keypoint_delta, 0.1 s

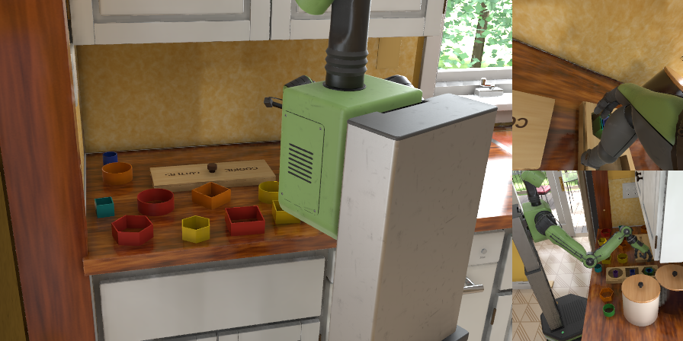R 127 620 1627, 0 100 0, 19 0 98, 67, tips 15 6 125, 24 88 126, 7 87 125, -10 40 66. Base. Camera 710, 1 39 92, 100 -2 0

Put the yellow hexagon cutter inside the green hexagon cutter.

R499500500500501496502500505t500500500i500500500m500500500r500500500 B496500505
